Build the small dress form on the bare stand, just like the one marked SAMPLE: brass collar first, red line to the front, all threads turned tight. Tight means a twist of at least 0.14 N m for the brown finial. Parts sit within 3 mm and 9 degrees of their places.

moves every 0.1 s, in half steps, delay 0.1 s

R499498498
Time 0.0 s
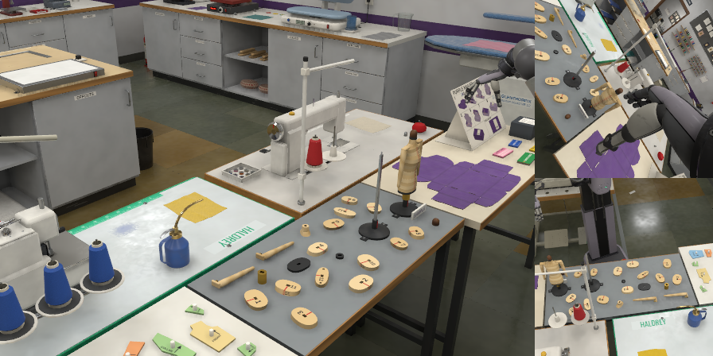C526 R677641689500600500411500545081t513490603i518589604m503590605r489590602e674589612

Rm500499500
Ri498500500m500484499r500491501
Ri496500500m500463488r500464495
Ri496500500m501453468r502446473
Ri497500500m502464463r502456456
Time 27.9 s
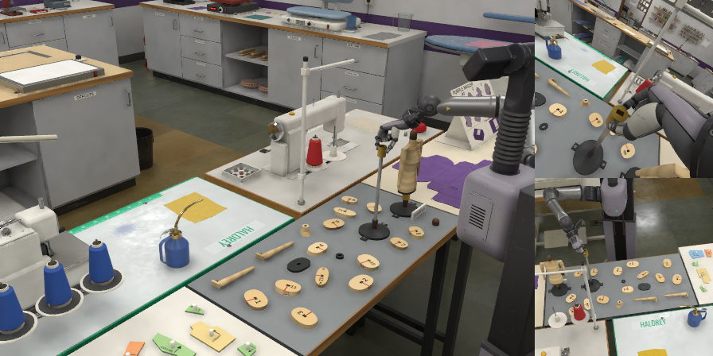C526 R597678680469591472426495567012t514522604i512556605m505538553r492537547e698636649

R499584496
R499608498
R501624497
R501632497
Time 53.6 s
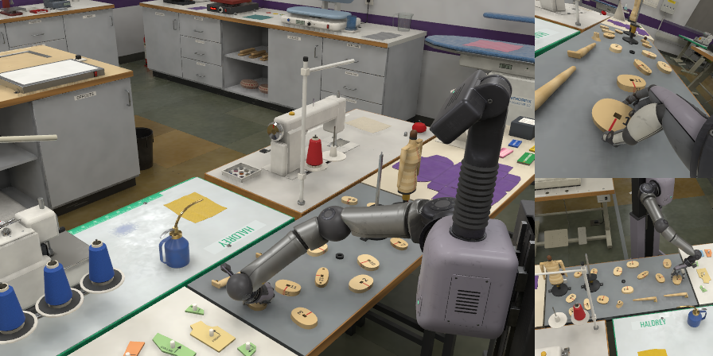C526 R494754581476585547589500545036t513505604i513572605m505536562r492534555e544680561

Rm500500497
Rt501524497i502478497m500500497r500500498
R499494498r500500498
R499476496500496500500m500500497r500500498
R494450496500492500500r500500498
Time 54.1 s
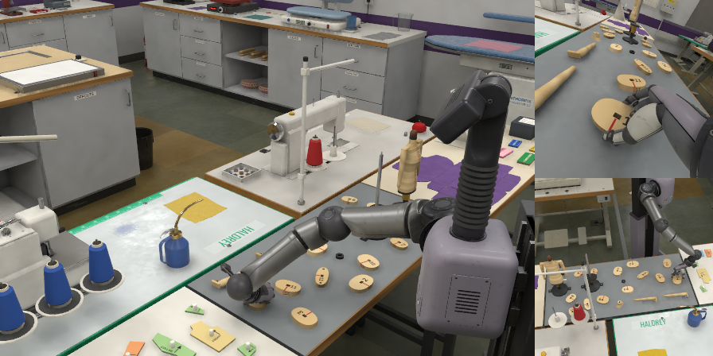C526 R494754581476585547589500545035t513506605i513571605m505536558r492534552e544680561

R487422494498480501500
R479402491497470499500t502523497m500500498r500500498
R472394489497460497500
R469392486497454497500e517434539
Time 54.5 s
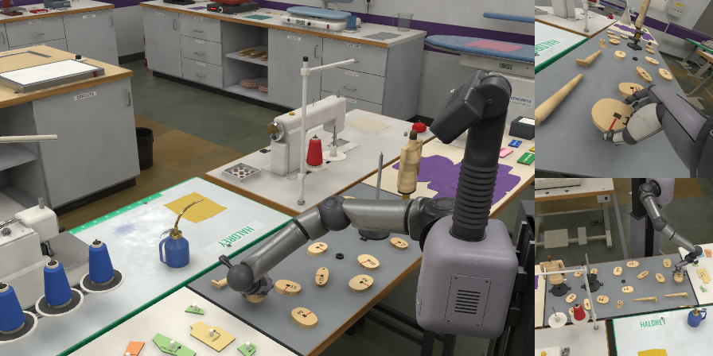C526 R491745580472585544585500553035t513506605i513571606m505536556r492534550e545673566

R469390486497452497500m500501498r500501498e520436537
R469388486497452497500e525438538
R471386485497452497500
R471384485499450496500
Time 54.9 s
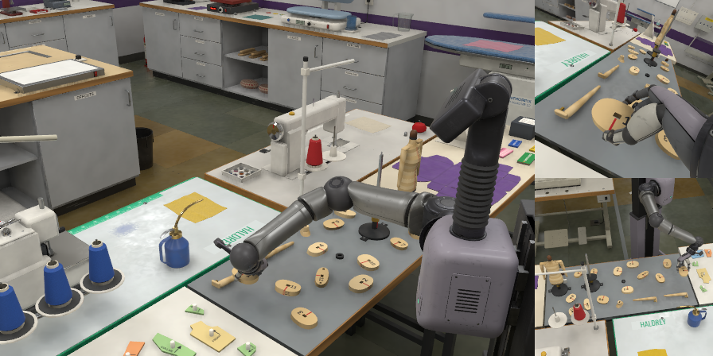C526 R486728578464587534569500572035t513506605i513571606m505537553r492535548e549662572

R472382483499450498500r500501499
R472382483499450498500
R475384484500450500500
R475384484500450500500
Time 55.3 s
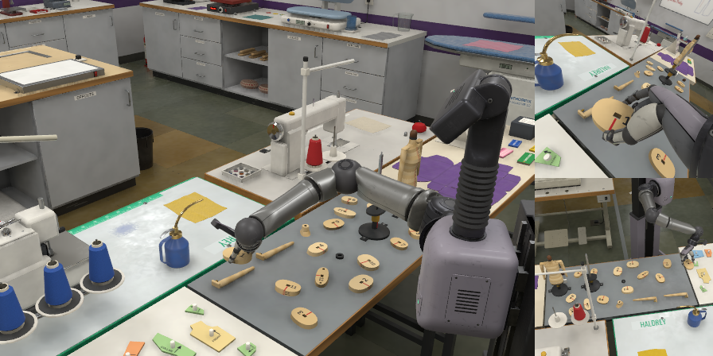C526 R480708575457588521544500590035t513506605i513571606m505538553r492536547e554650577

R477384483503450501500
R477384483503450501500
R477384483501450502500
R477384483501452502500
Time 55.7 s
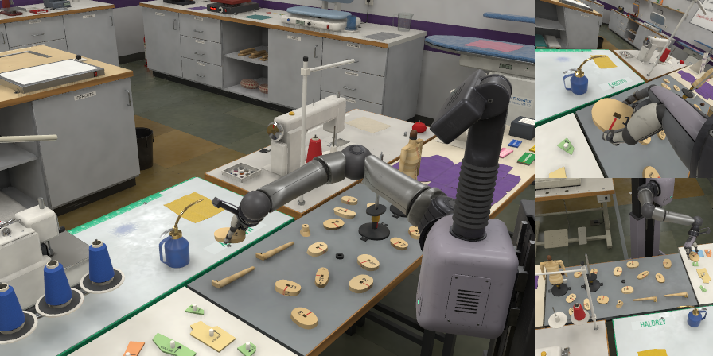C526 R476690573453588509518500598035t513506605i513571606m505538553r492536546e560642580

R479386484500452504500e533472515
R479388484500452504500
R481392484500450506500
R482394485500450506500
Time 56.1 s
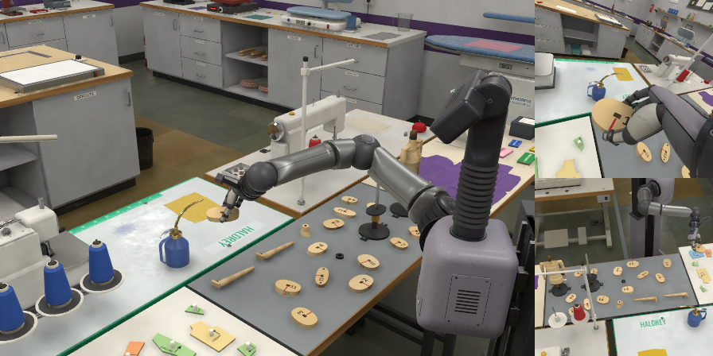C526 R473673570451587496492501600035t513506605i513571606m505538553r492536546e565638582

R484394485500452506500
R484396485500458506500
R484410487500468504500
R487428488500478504500
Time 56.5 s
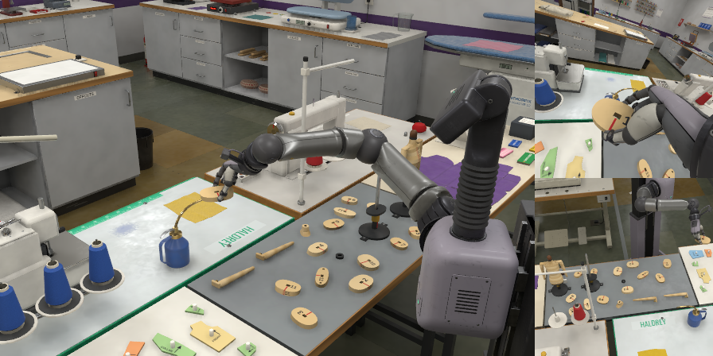C526 R470657568451585483468500595035t513506605i513571606m505538553r492536546e568634582

R490454491
R495474493
hold
hold
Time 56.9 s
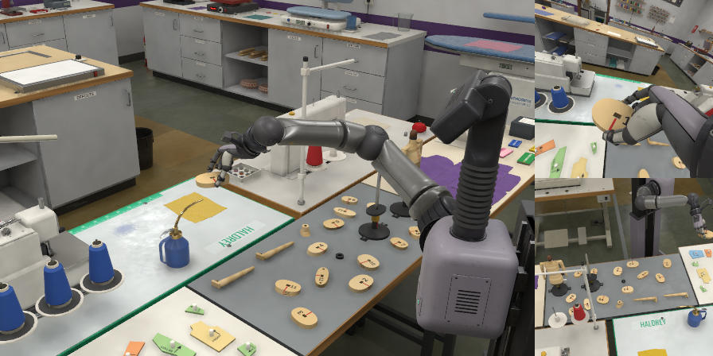C526 R468650567451585479461500592035t513506605i513571606m505538553r492536546e567632581

hold
hold
B499498498
Rt503523497 B497491492
B493481484
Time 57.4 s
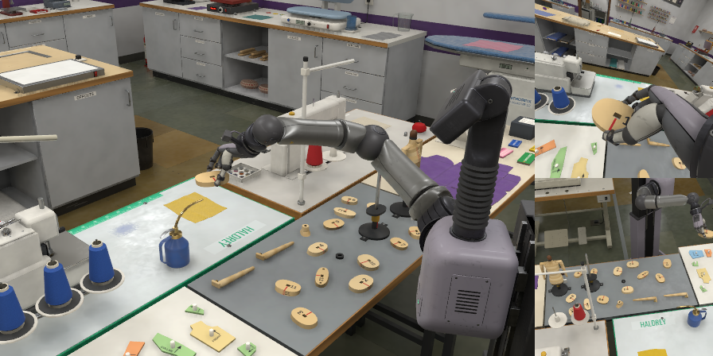C526 R468649567451585480461500592035t513506605i513571606m505538553r492536546e569632583

B489471476
B485462468
B482455461
B480448455
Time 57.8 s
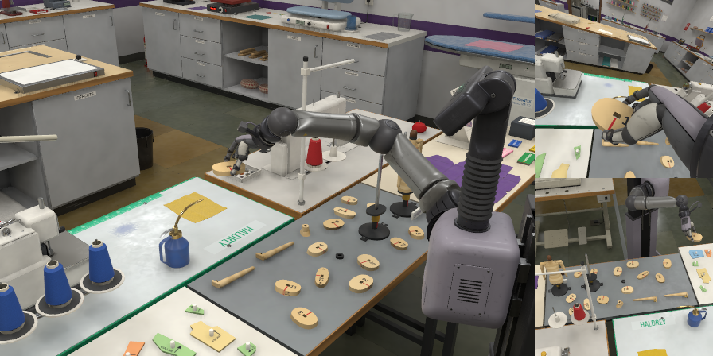C526 R483650591449585484469500595035t514506605i513571606m505538553r492536546e587632600

B477443450
B475439446
B474438445
R505496496500500500500 B474437444
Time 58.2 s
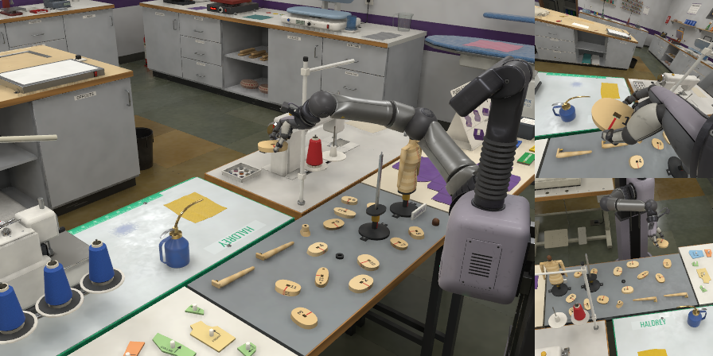C526 R511650626448585490481500598035t514506605i513571606m505538553r492536546e612632619

B474437445
B475440447
B477444451
Rt500523497 B480450456
